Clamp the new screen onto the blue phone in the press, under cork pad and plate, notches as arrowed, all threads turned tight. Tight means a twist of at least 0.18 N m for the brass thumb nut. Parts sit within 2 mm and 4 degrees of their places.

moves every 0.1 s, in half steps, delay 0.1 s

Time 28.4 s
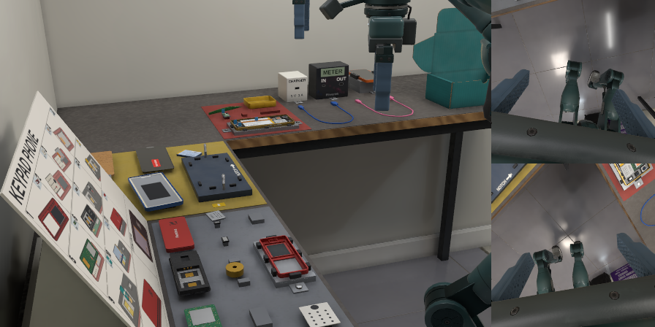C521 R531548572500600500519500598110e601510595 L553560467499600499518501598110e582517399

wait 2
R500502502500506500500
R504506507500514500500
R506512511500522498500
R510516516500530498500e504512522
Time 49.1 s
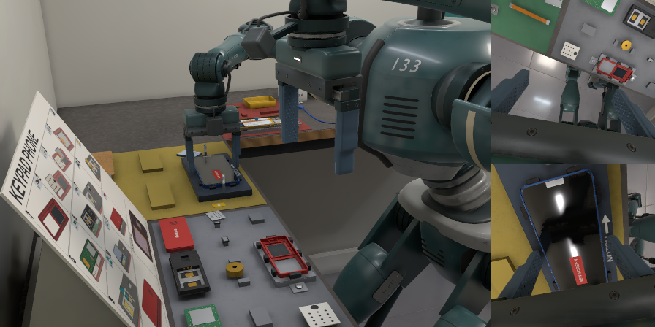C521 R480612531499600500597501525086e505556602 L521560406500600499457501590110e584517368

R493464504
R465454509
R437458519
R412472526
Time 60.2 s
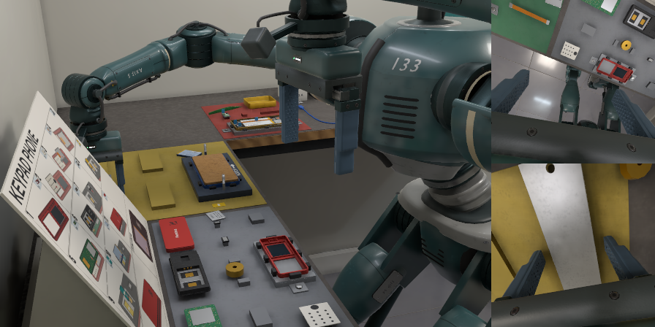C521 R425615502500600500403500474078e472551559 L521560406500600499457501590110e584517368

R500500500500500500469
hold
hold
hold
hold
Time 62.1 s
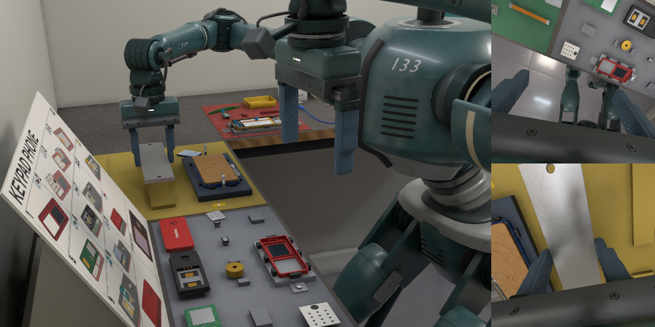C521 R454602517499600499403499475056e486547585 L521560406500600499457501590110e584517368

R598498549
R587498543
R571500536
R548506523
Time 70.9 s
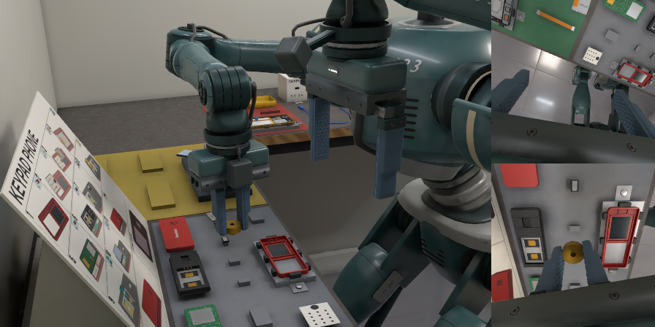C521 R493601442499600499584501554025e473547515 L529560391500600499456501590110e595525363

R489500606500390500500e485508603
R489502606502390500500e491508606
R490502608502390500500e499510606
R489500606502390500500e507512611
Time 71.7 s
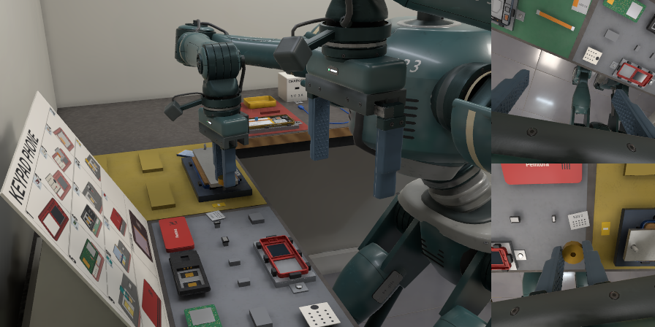C521 R488600486499600499447501585025e473551560 L529560391500600499457501590110e595525363

R490502590502404502500e545508591
R492504571500420502500
R495512544500450500500
R497518523500476500500
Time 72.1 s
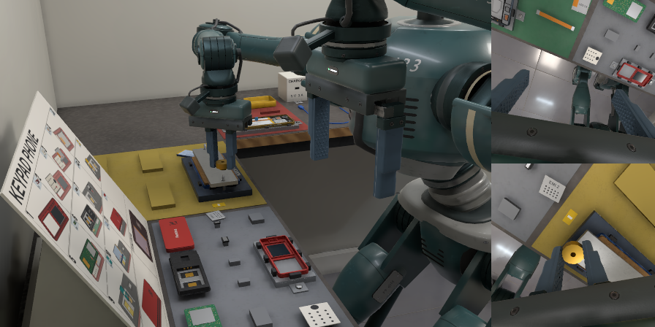C521 R486600505499600499405499533025e482553580 L529560391500600499457501590110e595525363

R500514508
hold
hold
hold
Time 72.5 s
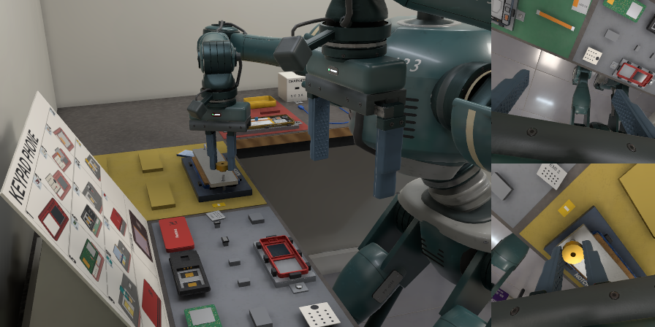C521 R486603508499600499403499522025e484554583 L529560391500600499456501590110e595525363

R500502498
R500506498
R500510500
R500510500
R500510500
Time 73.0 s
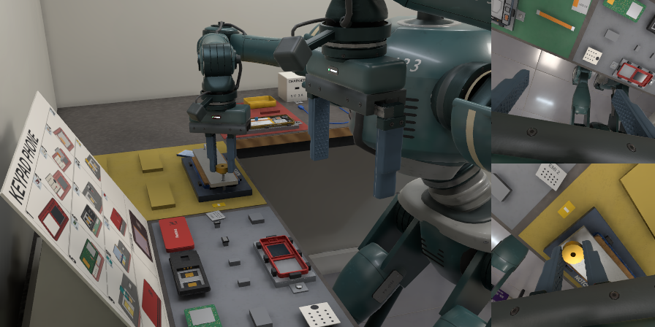C521 R486604507499600499403499522025e484555583 L529560391500600499456501590110e595525363

R500510500
R500512500
R500510500
R500508500
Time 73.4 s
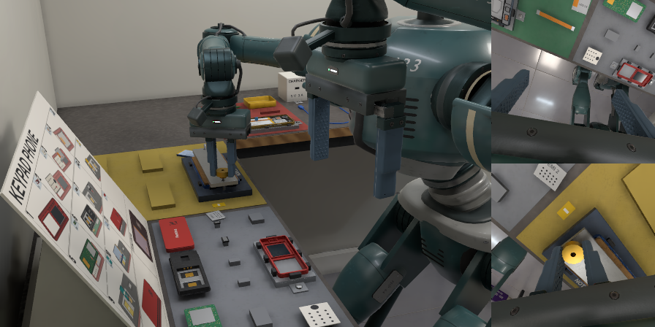C521 R486607507499600500403499522025e484556583 L529560391500600499457501590110e595525363

hold
R500500500
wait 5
R500500500500518498500
R500500500500540498500
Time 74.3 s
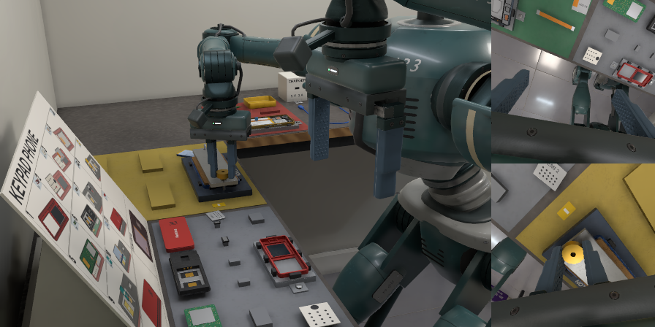C521 R486607507499600500403499523025e484556583 L529560391500600499456501590110e595525363

R500500500500574498500
R500500500500600498500
R500500500500612498500
R500500500500616498500e500496500
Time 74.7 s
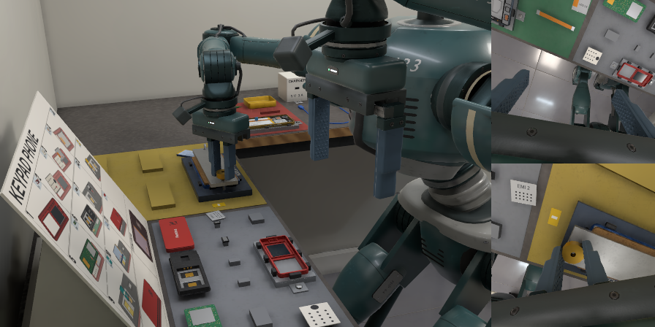C521 R486607507499600499431500572025e484556583 L529560391500600499456501590110e595525363

R500500500500616498500
R500500500500618498500
R500500500500616498500
R500500500500616498500e500496500 Le500500502
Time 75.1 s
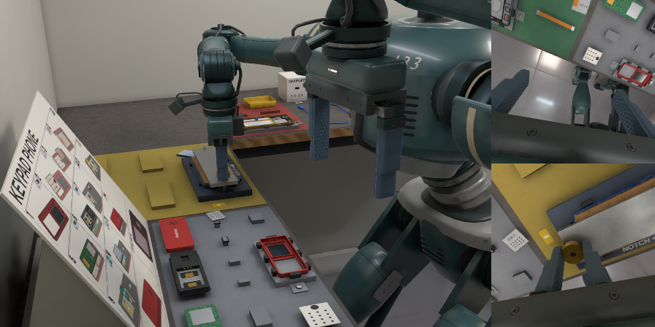C521 R486607508499600499507501600025e484556583 L529560391500600499457501590110e595525362

R500500500502618498500
R500500500502618498500
R500500500502616498500
R500500500502618498500e500494498 Le500502500
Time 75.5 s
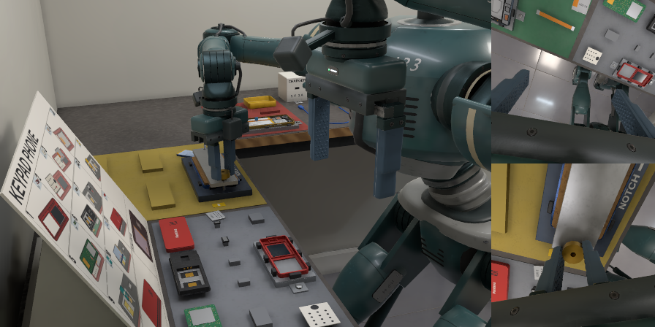C521 R486607508499600499579501562025e484556583 L529560391500600499457501590110e595525363

R500500498502616498500
R500500498502616498500
R500500498500618498500
R500500498500616498500
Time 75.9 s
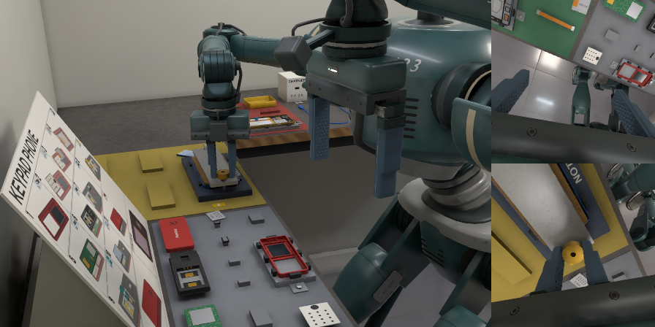C521 R486607508499600499599500484025e484556583 L529560391500600499457501590110e595525363

R500498498502616498500
R500498498502616498500e498496498
R500498498500618500500
R498498498500618500500
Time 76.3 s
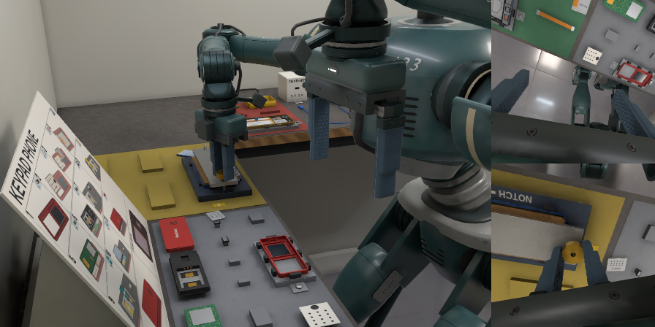C521 R486607508500600500554500416025e484556583 L529560391500600499457501590110e595525363

R498498498500616500500e500496500 Le500502502
R498498500502616500500
R498498500502618500500
R498498500502618498500
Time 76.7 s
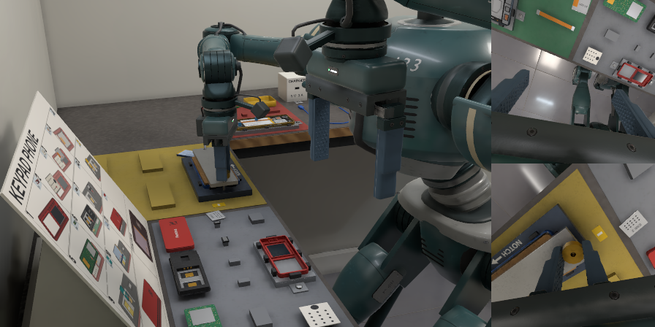C521 R486607507500600499475499403025e484555583 L529560391500600499456501590110e595525363

R498498500502618498500e500496498
R498498500502612500500 Le498506498
R498498500502590500500
R498498500502560500500e499492496
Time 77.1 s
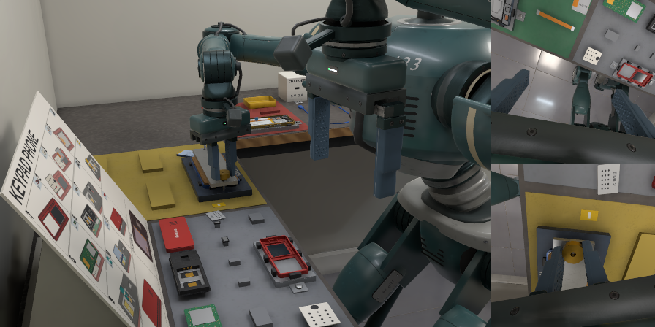C521 R486607507500600499413499451025e484555583 L529560391500600499457501590110e595524363

R500498500502530500500
R500498500500510500500
R500498500500502500500
hold
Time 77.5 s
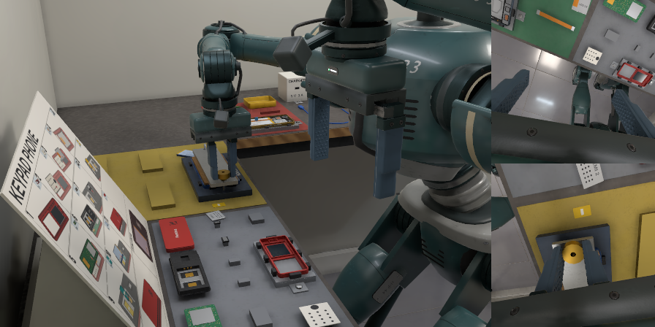C521 R486607507500600499405499469025e484554583 L529560391500600499456501590110e595525363

hold
R500498500500472500511
R500498500500442500500
R500500500500414502500
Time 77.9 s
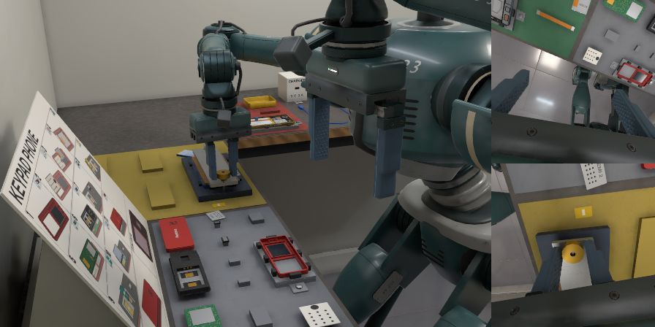C521 R486607507500600499409499458036e484554583 L529560391500600499456501590110e595525363

R500502500500396502500
R500502500500386500500
R500500500500382500500
R500500500500384500500e500494500
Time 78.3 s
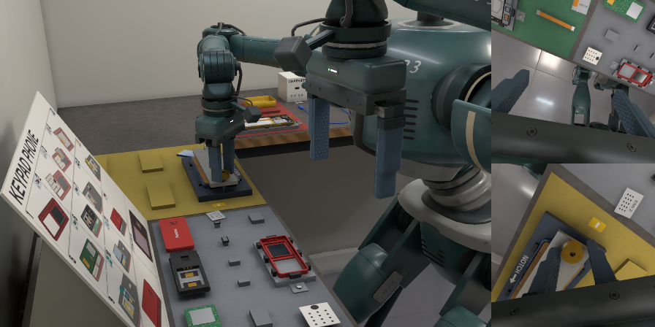C521 R486607507499600500462499407036e484555583 L529560391500600499457501590110e595525363

R500500502498384500500
R500500500498382500500
R500500500498382502500
R500500500500382502500
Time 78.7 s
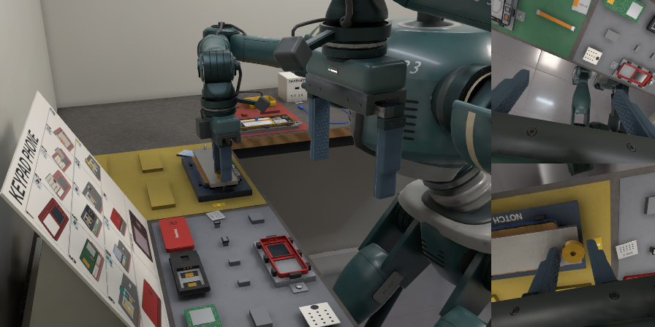C521 R486607507500600499543500410036e484555583 L529560391500600499456501590110e595526363

R500500500500384500500e500496498
R500500500500384500500
R500500500498384500500
R500500500498384500500
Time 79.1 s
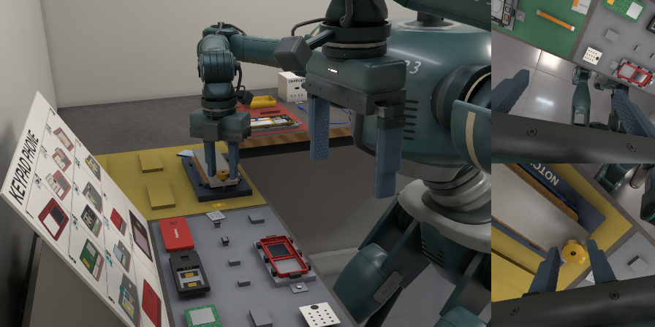C521 R486607507499600500596501471036e484555583 L529560391500600499456501590110e595526363

R500500500498382500500
R500500500500384502500e498500500
R500500500500384502500
R500500500500384500500
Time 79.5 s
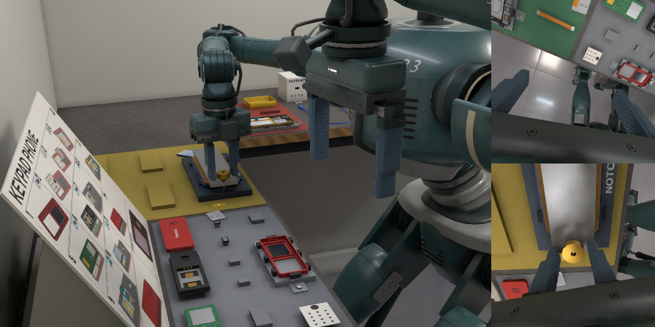C521 R486607507499600499586501551036e484556583 L529560391500600499457501590110e595525363

R500502500500382500500e500498502 Le500504500
R500500500498384500500
R500498500498384500500
R500498500500384500500
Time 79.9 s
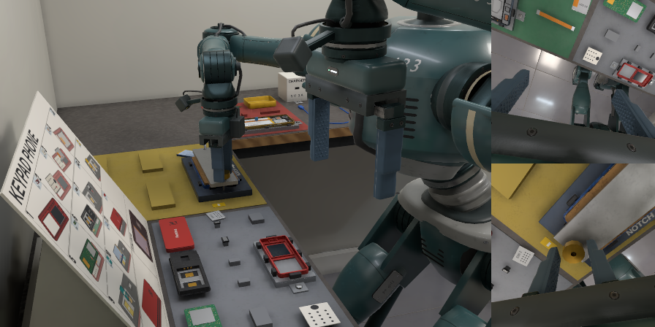C521 R486607507499600499529501596036e484556583 L529561391500600499456501590110e595525363

R500500500500384502500
R500502500500384500500e498500500
R500500500498386500500
R500500500498402500500
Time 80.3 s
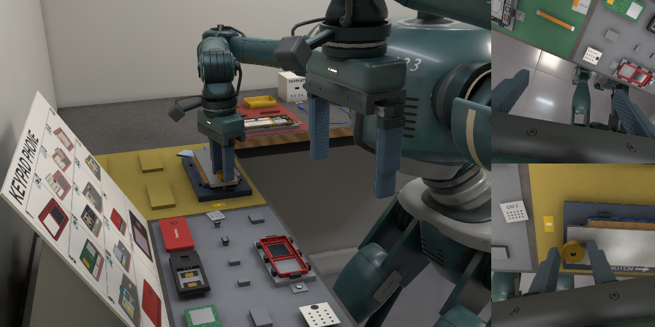C521 R486607507500600500441500581036e484557583 L529560391500600499457501590110e595525363

R500500500500428502481
R500500500500484500500
R500500500500538500500
R500500500500582500500e500494502 Le500500502
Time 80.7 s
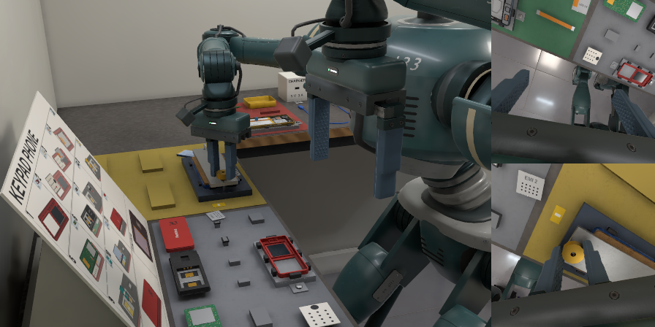C521 R486607507500600499418500557026e484557583 L529560391500600499457501590110e595525362

R500500500502606500500
R500500500500616498500
R500500500500616498500
R500500500500616500500e502496498
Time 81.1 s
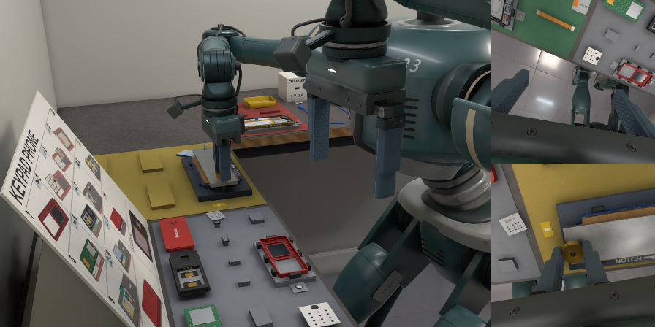C521 R486607507499600499478501598025e484556583 L529560391500600499456501590110e595525363

R500500500500616498500
R500500500500616498500
R500500500502618498500
R500500500502618500500e499492496
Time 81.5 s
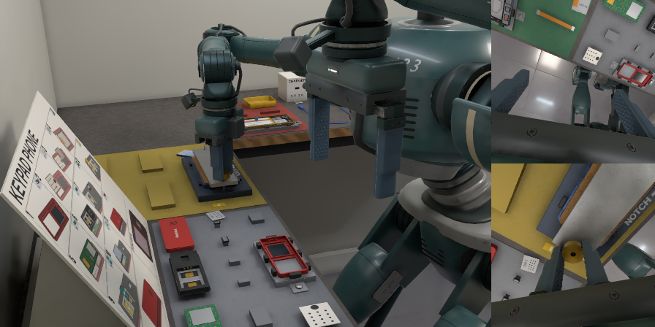C521 R486607508499600499557501582025e484556583 L529560391500600499457501590110e595525363

R500500498500616500500
R500500498500618500500
R500500498500618498500
R500500498500618498500
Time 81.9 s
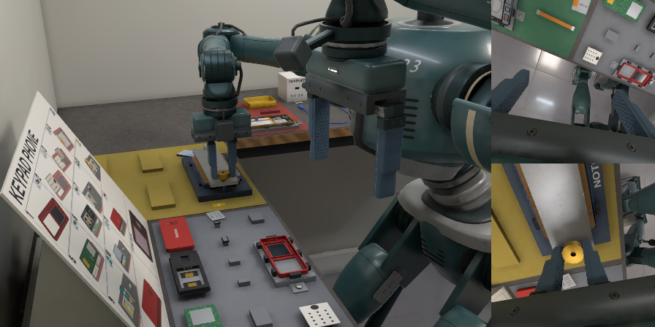C521 R486607508499600499599501513025e484555583 L529560391500600499457501590110e595525363

R500500498502616498500
R500500498502616498500e498498498
R500500498500618498500
R500500498500618500500
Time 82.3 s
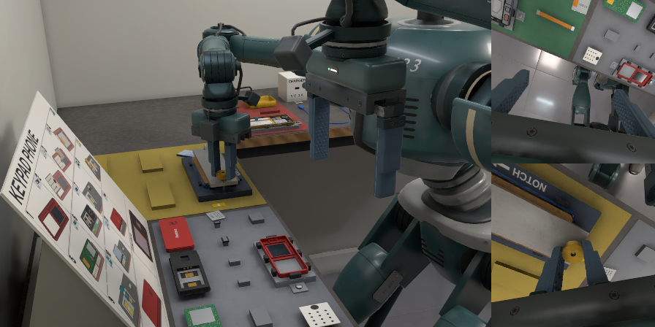C521 R486607508499600500576500435025e484556583 L529560391500600499457501590110e595525363

R498500498500616500500e500496500
R498500498500618500500
R498500498500616500500
R498500500500618498500
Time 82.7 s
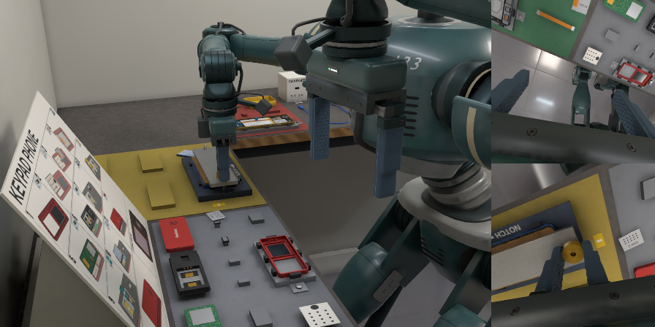C521 R486607508499600500503500400025e484555583 L529560391500600499457501590110e595524363

R498500500500616498500e500496500 Le500500502
R498500500500618498500
R498500500502614500500
R498500500502598500500
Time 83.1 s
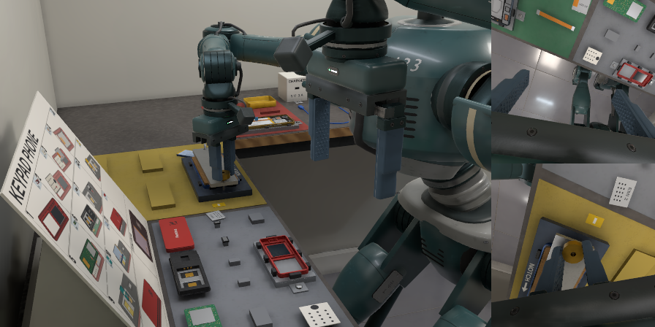C521 R486607507499600499428499431025e484555583 L529560391500600499456501590110e595525363

R498500500502576500500
R498500500500544500500
R500500500500518500500
hold
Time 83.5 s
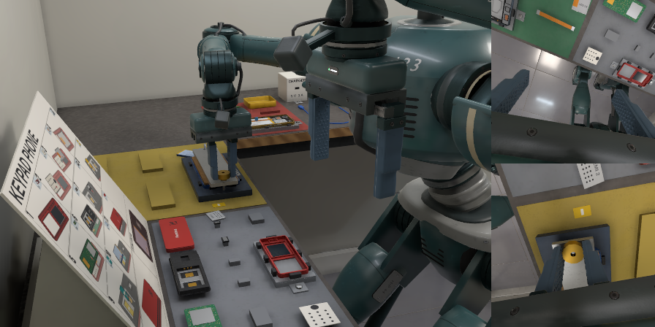C521 R486607507499600500405499469025e484555583 L529560391500600499457501590110e595524363

hold
R500500500500472500511
R500500500500442500500e500496502
R500500500500414500500
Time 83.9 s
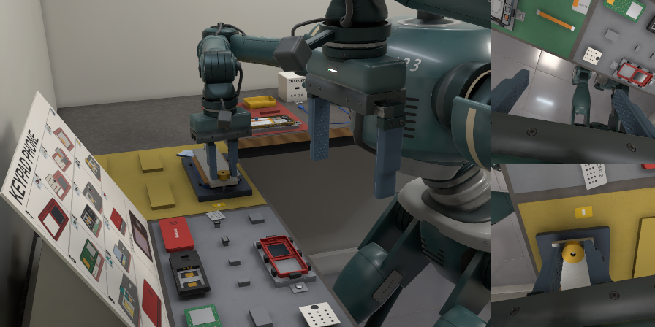C521 R486607507499600500409499458034e484555583 L529560391500600499457501590110e595524363

R498500500500396500500
R500502500500384500500
R500500500498382500500e500498502 Le500500502
R500500500498384500500 Le498508498
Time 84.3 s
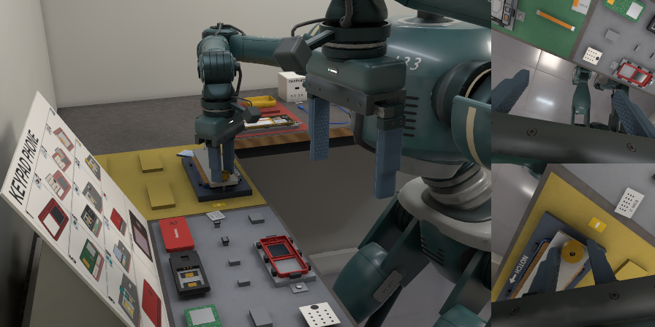C521 R486607507500600500452500412036e484556583 L529560391500600499457501590110e595524363

R500498500498384502500
R500500500500382502500
R500500500500382502500
R500500500500384500500e500500500
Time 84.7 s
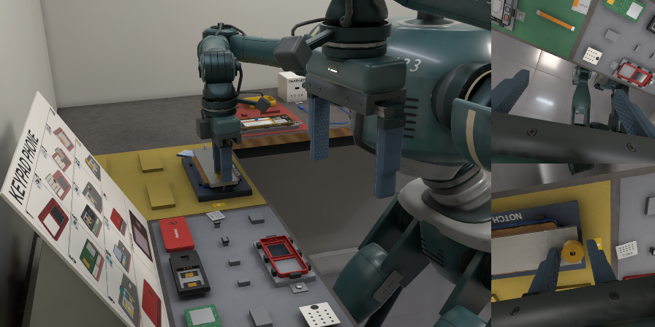C521 R486607507499600499533500406036e484556583 L529560391500600499456501590110e595525363

R500500500498384500500
R500500500498384500500
R500500500500384500500e500498500
R500500500500384502500
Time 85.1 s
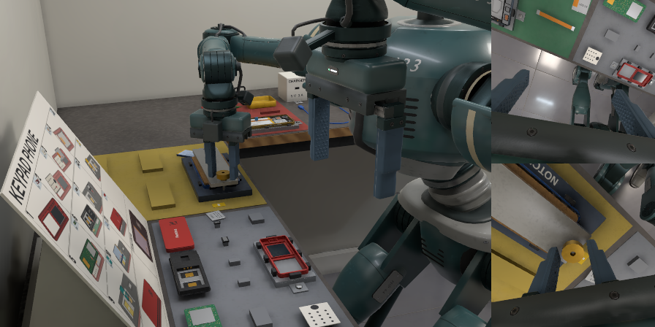C521 R486607507499600499592500461036e484556583 L529560391500600499456501590110e595525363

R500500500500384502500
R500500502500382500500
R500500500500382500500e500500502
R500500500498384500500
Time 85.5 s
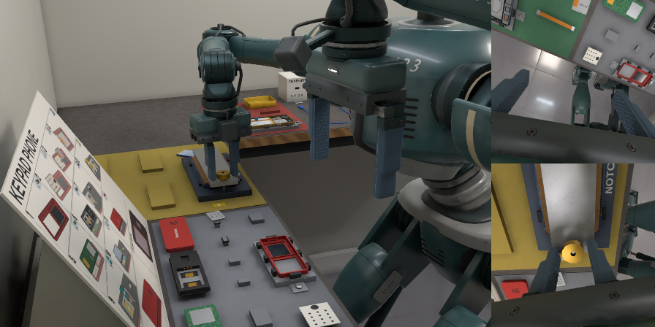C521 R486607508499600500586501552036e484556583 L529560391500600499456501590110e595525363

R500500500498384500500
R500500500500384500500e500500502
R500500500500382500500
R500500500500382500500
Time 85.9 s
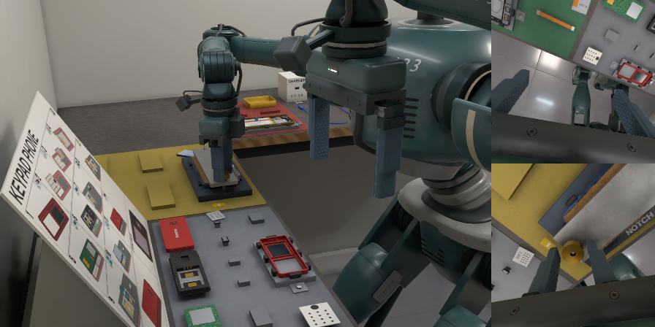C521 R486607508500600499519501598036e484556583 L529560391500600499457501590110e595525363

R500500500500384500500
R500500500498382502500e500498500
R500500500498386502500
R500500500500402500500
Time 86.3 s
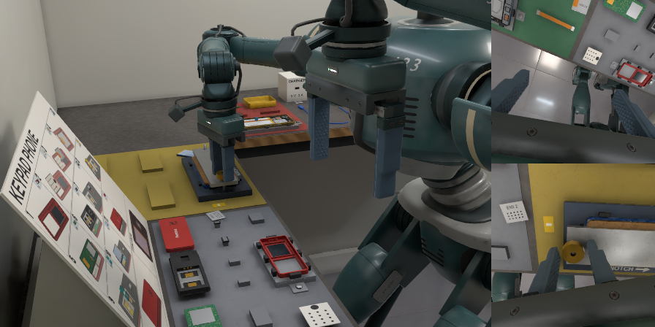C521 R486607507499600499440500580036e484557583 L529560391500600499457501590110e595525363

R500500500500428500481
R500500500500484500500
R500500500500540500500
R500500500500582500500e498494498
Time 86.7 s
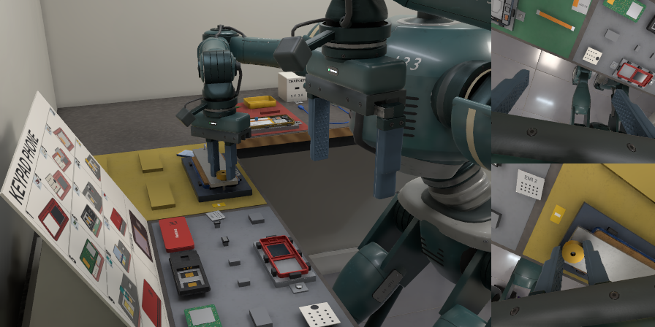C521 R486607508499600500418500557026e484557583 L529560391500600499456501590110e595525362

R500500500500604500500
R500500500500616498500
R500500500500618498500
R500500500500618498500e500496500 Le500500502
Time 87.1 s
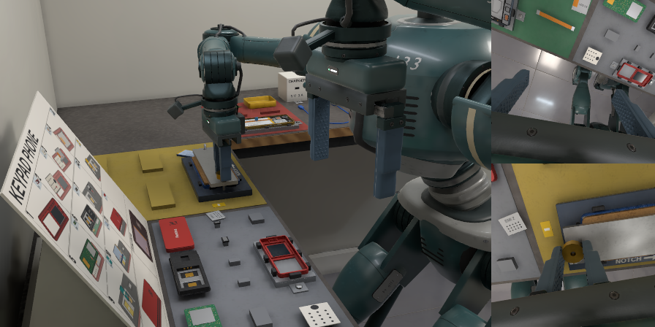C521 R486607508499600499478500598025e484556583 L529560391500600499457501590110e595525362

R500500500500616498500
R500500500500618498500
R500500500502618498500
R500500500502618498500e500498500
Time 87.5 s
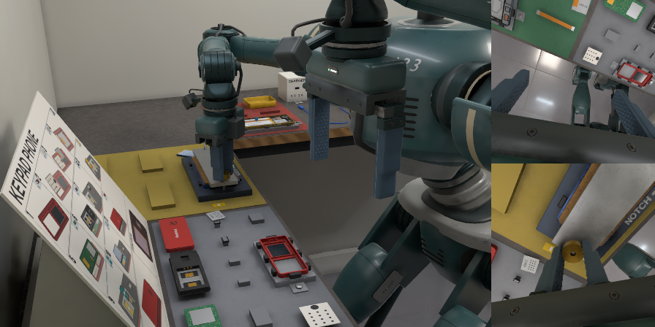C521 R486607508499600499557501582025e484556583 L529560391500600499456501590110e595525363

R500500500502616498500
R500500500502616500500
R500500500502616500500e500496498
R500500500500618498500
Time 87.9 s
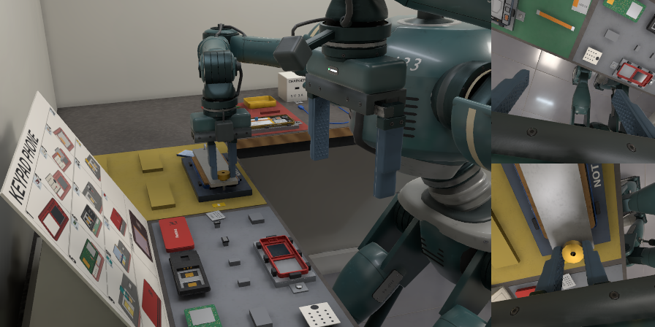C521 R486607508499600499599501513025e484556583 L529560391500600499457501590110e595525363

R500500500500616498500
R500500500502618498500
R500500500502616498500e500494498
R500500500502616498500
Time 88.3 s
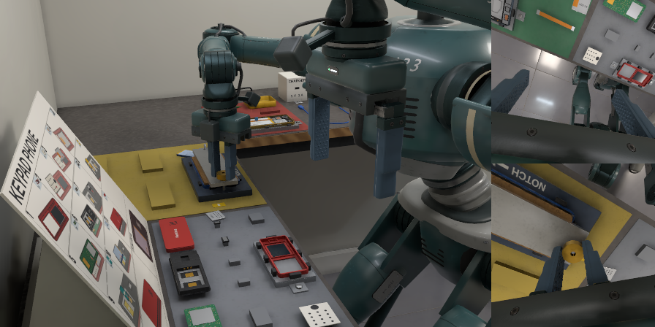C521 R486607508499600499576500435025e484556583 L529560391500600499456501590110e595525363

R500500500500618500500
R500500500500618500500
R500500500500618498500
R500500500500618498500
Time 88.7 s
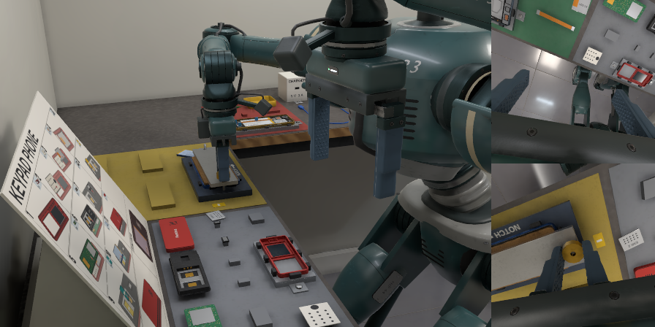C521 R486607508499600499504500400025e484555583 L529560391500600499456501590110e595525363

R500500500502618498500e500492498
R500500500502616498500
R500500500502614498500
R500500500502598500500
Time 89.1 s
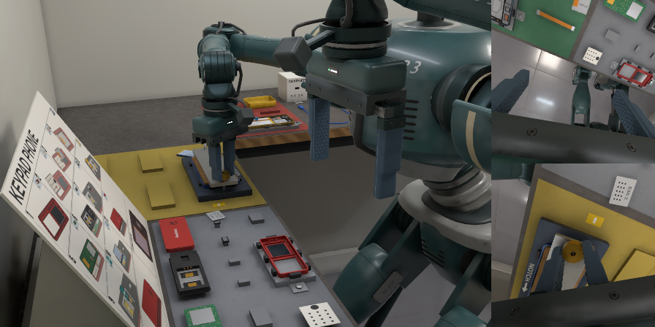C521 R486607508499600499435499424025e484555583 L529560391500600499456501590110e595525363

R500500500502576500500
R500500500500544500500
hold
hold
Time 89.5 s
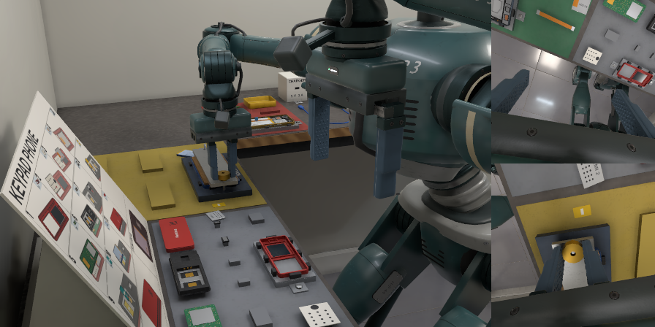C521 R486608508499600500405499468025e484555583 L529560391500600499456501590110e595525363

R500500500500500500490
hold
R500500500500496500511
R500500500500472500500
R500500500500444500500
R500500500500416500500e500494498
